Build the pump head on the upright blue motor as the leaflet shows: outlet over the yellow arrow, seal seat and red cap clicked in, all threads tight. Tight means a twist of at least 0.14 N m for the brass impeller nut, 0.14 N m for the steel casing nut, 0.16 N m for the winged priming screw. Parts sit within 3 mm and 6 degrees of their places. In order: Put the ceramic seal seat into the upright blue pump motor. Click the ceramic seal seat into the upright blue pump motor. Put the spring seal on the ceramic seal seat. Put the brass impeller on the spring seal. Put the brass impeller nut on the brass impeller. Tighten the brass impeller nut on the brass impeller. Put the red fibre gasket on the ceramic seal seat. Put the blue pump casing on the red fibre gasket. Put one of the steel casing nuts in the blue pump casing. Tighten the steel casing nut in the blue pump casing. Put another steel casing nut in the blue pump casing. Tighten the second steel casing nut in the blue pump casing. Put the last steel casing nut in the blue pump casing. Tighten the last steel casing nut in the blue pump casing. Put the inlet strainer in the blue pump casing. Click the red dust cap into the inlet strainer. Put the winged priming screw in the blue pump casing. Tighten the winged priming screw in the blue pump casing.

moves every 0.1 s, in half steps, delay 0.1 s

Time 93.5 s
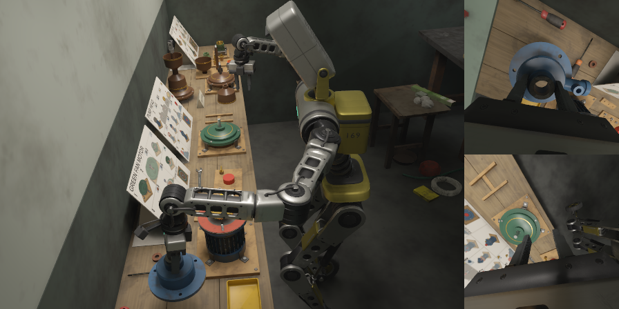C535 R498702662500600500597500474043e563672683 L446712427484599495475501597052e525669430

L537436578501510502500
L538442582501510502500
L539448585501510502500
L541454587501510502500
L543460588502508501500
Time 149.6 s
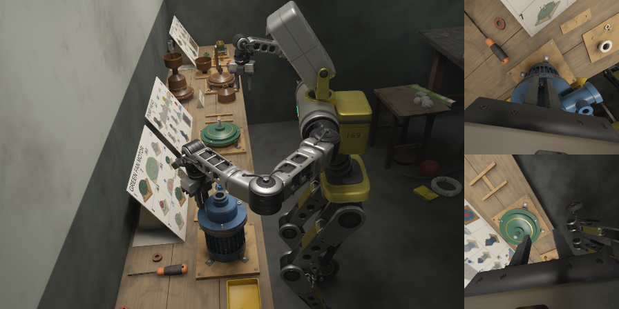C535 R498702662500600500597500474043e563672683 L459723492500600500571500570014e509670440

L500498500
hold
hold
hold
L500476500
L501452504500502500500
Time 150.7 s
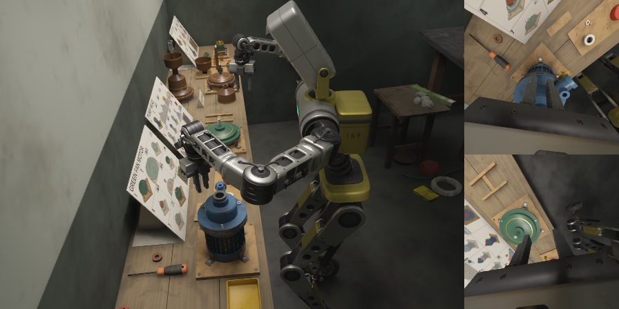C535 R498702662500600500597500474043e563672683 L460711503500600500586500551019e503664446

L510516626500568500500e442492583
L511536622500568500500
L509554616502568501500
L509576603502568499500
L507592588502568501500
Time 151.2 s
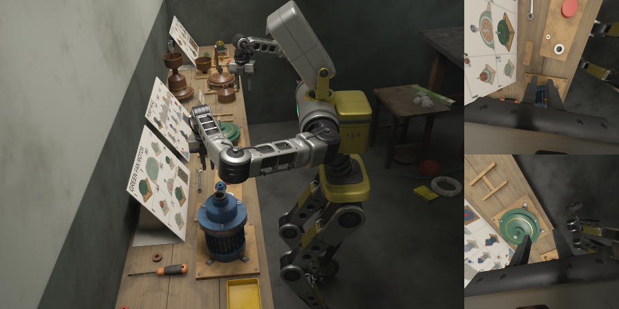C535 R498702662500600500597500474043e563672683 L463717535500600499600500491019e488665468

L505606568502566501500
L504612549500564500500e487554550
Re500500500 L502608530500558500500e494548534
L501596517501550502500e499542518
L500580508501540502500
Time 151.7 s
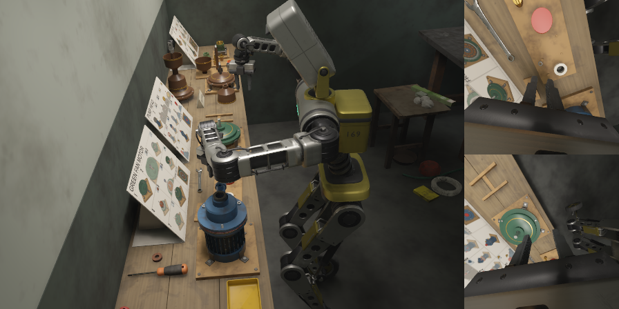C535 R498702662500600500597500474043e563671683 L465744552501600499577499437019e483678484

L499560504502532501500
L498534499500518500500
L499512498
hold
L500500500
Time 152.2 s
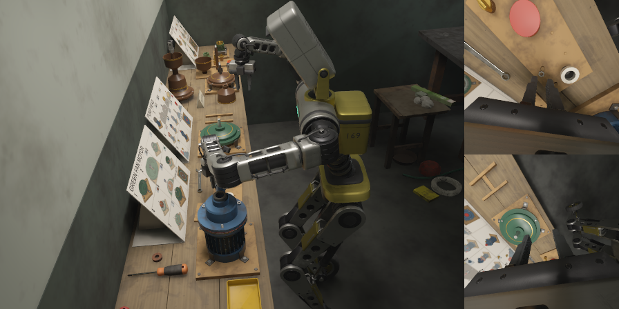C535 R498702662500600500597500474043e563672683 L465757553500600500560500420019e483685486

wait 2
L498524499
L495546496502498501500
L497546497
L498532499
L499520502
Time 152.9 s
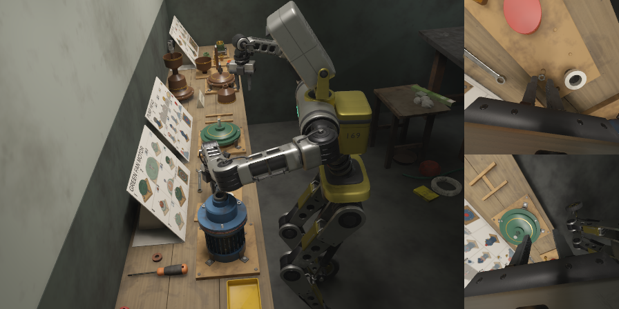C535 R498702662500600500597500474043e563672683 L464764553500600500561500421019e484689486

L500510500
L500504500
hold
hold
L501500498500500500481
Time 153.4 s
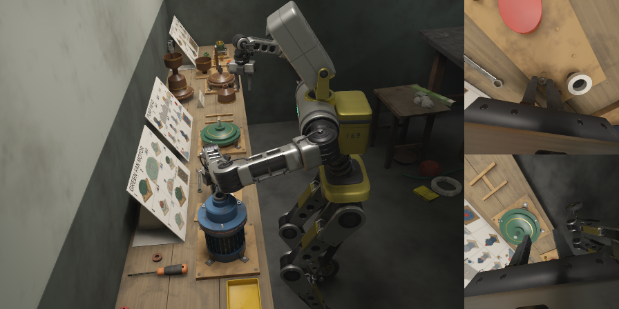C535 R498702662500600500597500474043e563672683 L464767553500600500561501421019e484691487

hold
hold
hold
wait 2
L500488500
L500472500500498500500
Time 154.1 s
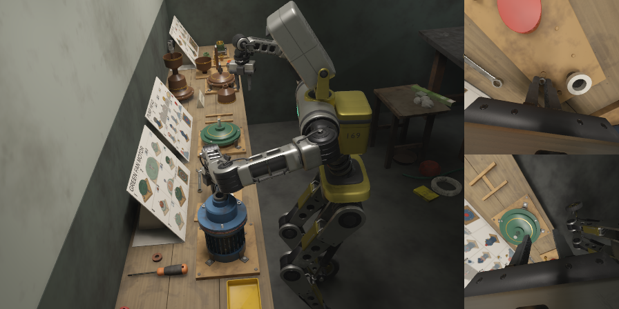C535 R498702662500600500597500474043e563672683 L464767553500600500561501421012e484691487

L501444498500488500500
L501420496500480500500e496456486
L500398485498472499500e497440474
L504388474499468498500
L506384464501466498500
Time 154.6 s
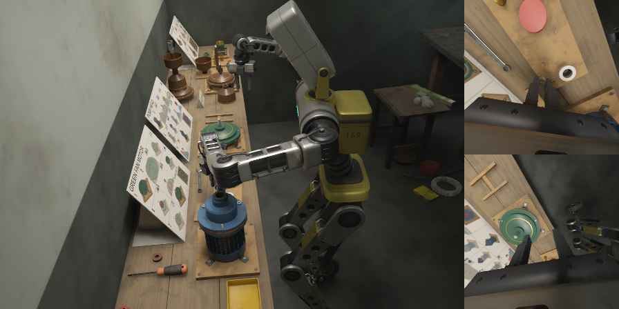C535 R498702662500600500597500474043e563672683 L464750551499600500571501430012e483681483

L507384456500466500500
L508390444498466499500
L509396436499466498500e526444441
L510402426501466498500
L511406420500464500500
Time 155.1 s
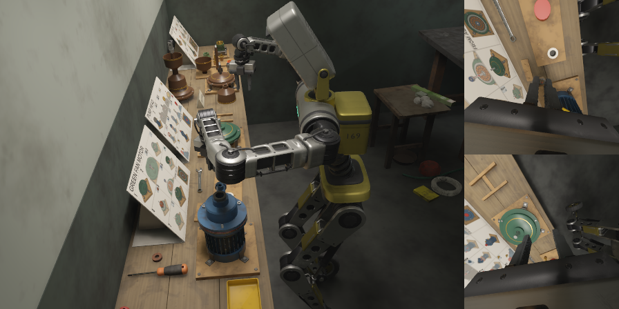C535 R498702662500600500597500474043e563672683 L466720539499600500589501455012e488667470

L512414412498464499500
L514420406499466498500
L513430400501466498500
L515438394500466500500e562484431
L515448388498466499500e566490434
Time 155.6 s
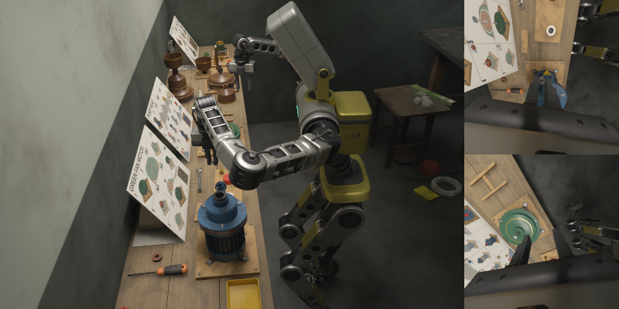C535 R498702662500600500597500474043e563672683 L469698515500600500599501486012e500659451

L516460384499466498500e569502437
L517478382501466498500e572516440
L517498380500466500500e575528443
L515528386498466499500e576534450
L513554400498466499500
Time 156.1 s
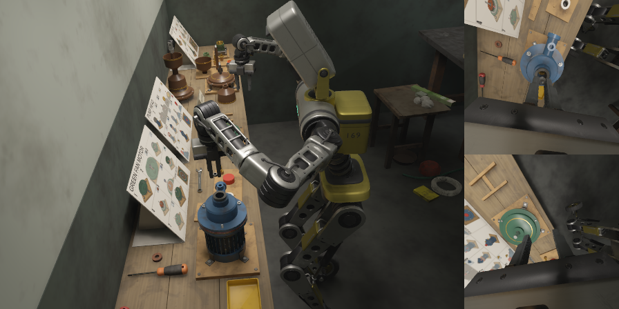C535 R498702662500600500597500474043e563672683 L474689484500600501598500517012e519661434

L509574428498468499500
L507582454498472499500
L503574476500478500500
L501558490500484500500
L501534498500492500500
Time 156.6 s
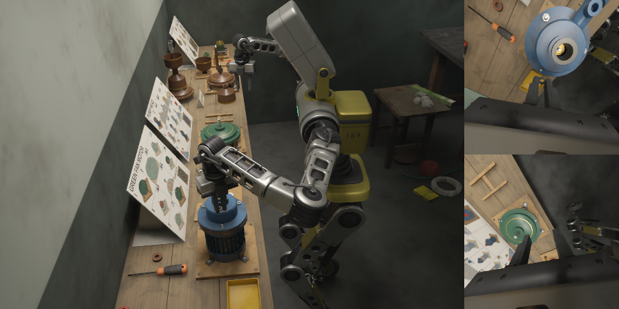C535 R498702662500600500597500474043e563672683 L476707467500600500590500543012e534670426

hold
L500500500
hold
hold
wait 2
L500524500
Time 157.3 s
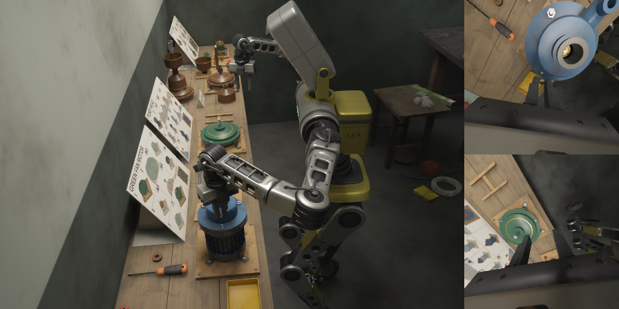C535 R498702662500600500597500474043e563672683 L476712466500600500589500546012e535671426

L500546500500498500500
L501546498
L501528498
L500516500
L500510500
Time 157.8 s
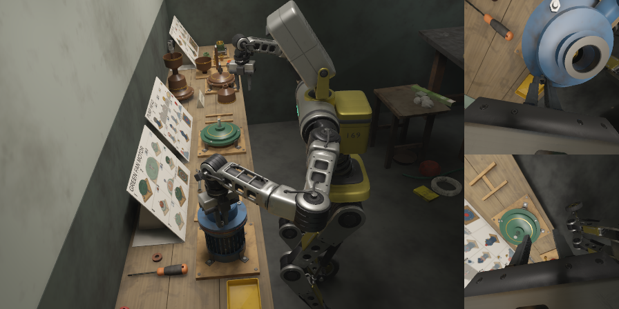C535 R498702662500600500597500474043e563672683 L476720466500600500588500547012e536672426

L500508500
L500508500
L500508500
L500506500
hold
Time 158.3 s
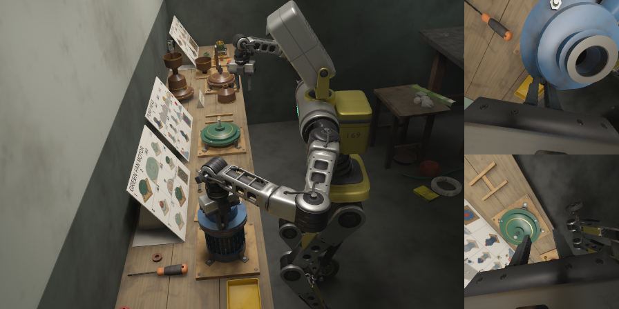C535 R498702662500600500597500474043e563672683 L476722466500600500588500547012e536672426

hold
L498502499500516500500
L498502499500532500500
L498502499500546500500
L498502499500554500500
L498502499500556500500
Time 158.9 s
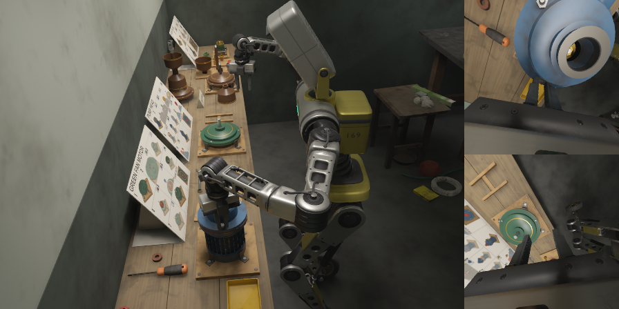C535 R498702662500600500597500474043e563672683 L476722466500600500596500528012e536673426

L496502499500556500500
L498502499500554500500
L498502499500550500500
L498502499500544500500
L498502499500538500500
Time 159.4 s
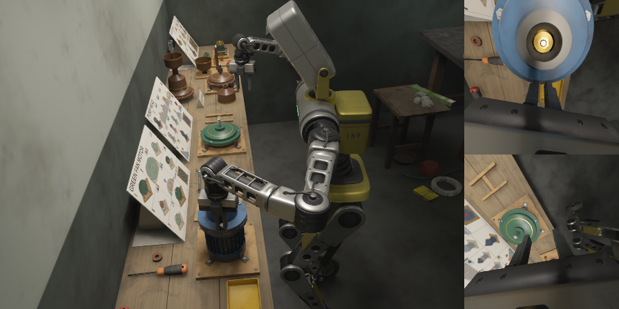C535 R498702662500600500597500474043e563672683 L476722466500600500598500479012e535673426

L498502499500522500500
L498502499500508500512
hold
hold
hold
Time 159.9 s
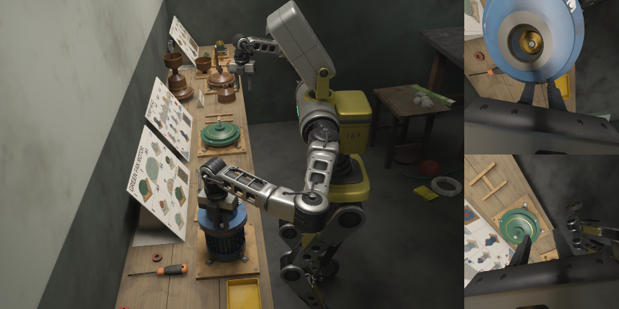C535 R498702662500600500597500474043e563672683 L475723466500600500593500462024e535673426

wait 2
L493500483
L489502466500496500500
L500504466500474500500
L516504480500452500476
L531502495499450502500
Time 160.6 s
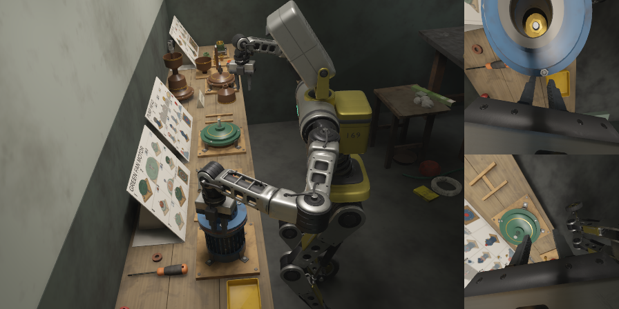C535 R498702662500600500597500474043e563672683 L474723461500600500595500470024e537673425

L536500505499456502500
L530500517500468500500
L517500526501480498500
L498500522
L483500514
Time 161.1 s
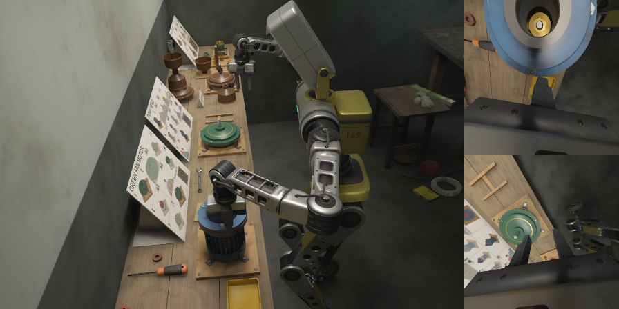C535 R498702662500600500597500474043e563672683 L482723463500600500600500505000e542674424

L481500501
L485500493
Re498500499 L469500491e484492504
L455500497e471488508
L460500509
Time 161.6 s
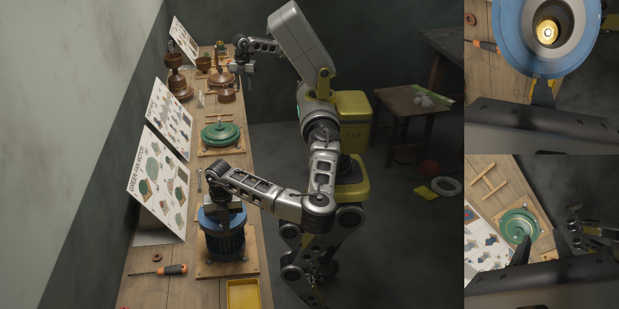C535 R498702662500600500597500474043e563672683 L478723463501600500600499505000e538673425

L478500512
L482500505
L485498495
L510498482
L541500481
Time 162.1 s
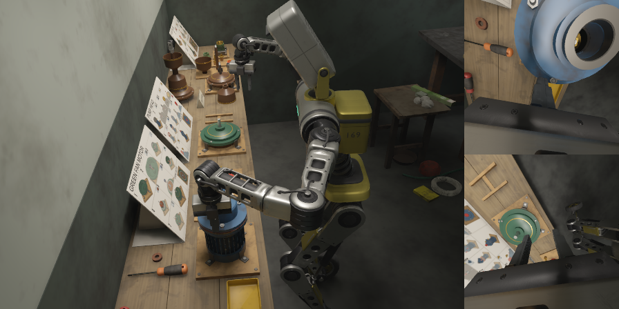C535 R498702662500600500597500474043e563672683 L471723463500600500600500505000e533672427

L557500498
L552500520
L520500523
L492502514
L480502503
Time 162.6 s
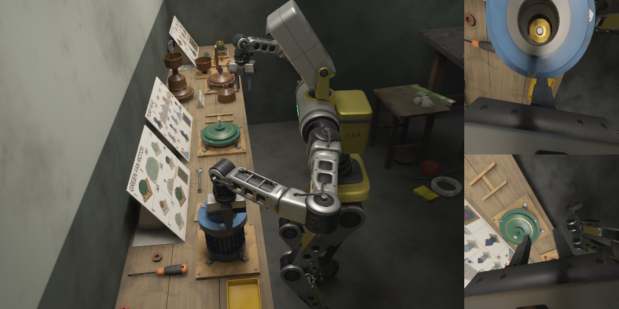C535 R498702662500600500597500474043e563672683 L481723464500600500600500505000e541673424

L485500493
L469500491
L454500494
L458500508
L477500514
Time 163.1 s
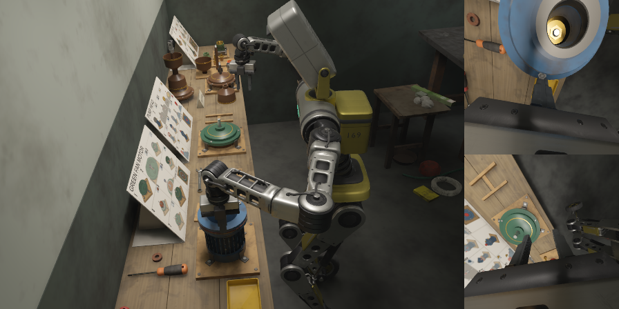C535 R498702662500600500597500474043e563672683 L475723462501600499600499505000e536672426

L482498505
L485498495
L510500482
L539502480
L556500500
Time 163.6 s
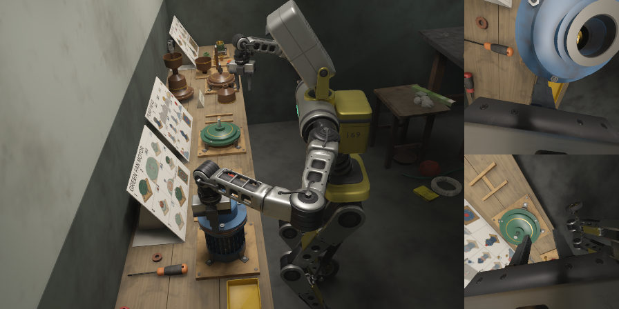C535 R498702662500600500597500474043e563672683 L472723462500600500600500505000e534672426

L552500520
L522500523
L492500514
L481500501
L484500491
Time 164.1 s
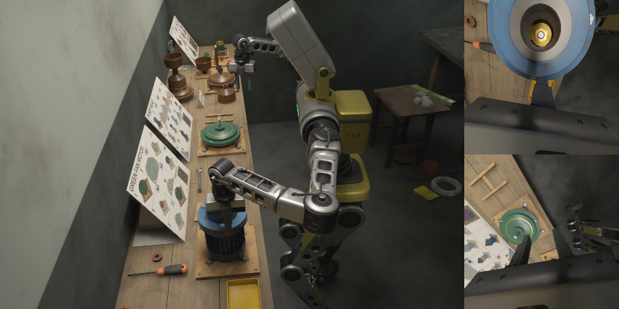C535 R498702662500600500597500474043e563672683 L480723465500600500600500505000e540673425

L469500491
L456500495
L463500504
hold
hold
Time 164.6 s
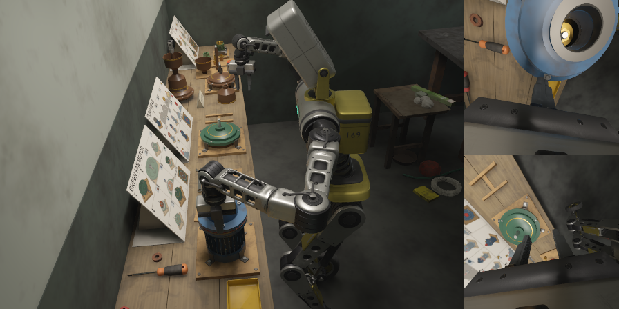C535 R498702662500600500597500474043e563672683 L474723463501600499600499505000e535673426

hold
L495498509
L490498512
L484498506
L485498495
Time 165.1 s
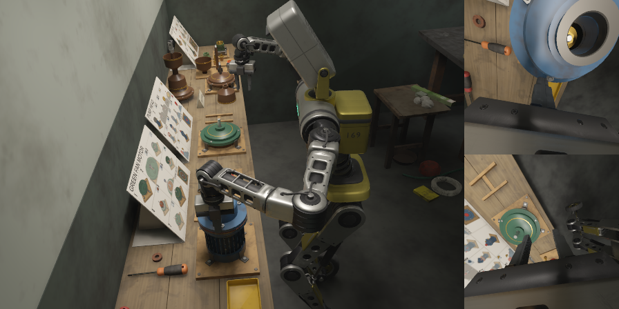C535 R498702662500600500597500474043e563672683 L473724463500600499600500505000e534673426

L511500483
L541500481
L556500500
L551500519
L520500523
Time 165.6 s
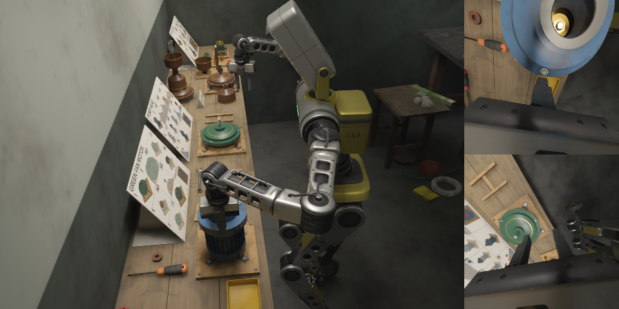C535 R498702662500600500597500474043e563672683 L478723461500600500600500505000e540673425

L492500514
L483500501
L486500492
L469500491
L454500494
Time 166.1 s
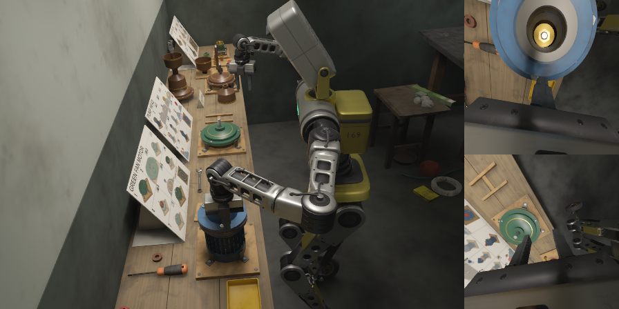C535 R498702662500600500597500474043e563672683 L480723464501600500600499505000e539673425

L460500509
Re500502500 L478500512e481492507
L482498505
L485498495
L510500482
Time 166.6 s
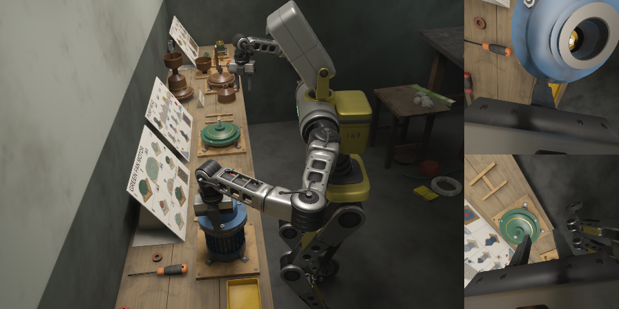C535 R498702662500600500597500474043e563672683 L472723464500600500600500505000e533672427

L539500480
L557500498
L552500520
L522500523
L492500514
